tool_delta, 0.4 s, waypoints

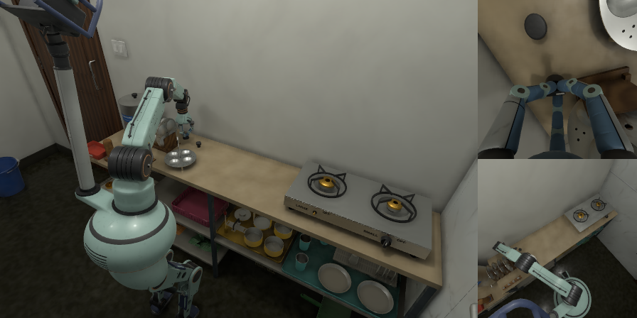R -315 856 1449, 0 100 2, -97 0 -23, 9, tips 0 -11 145, 10 2 144, -14 9 147. Base. Camera 917, 1 58 81, 100 -1 0

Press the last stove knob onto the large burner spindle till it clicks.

R500500498500500500491t500505497i491507497m516487489 B500500500
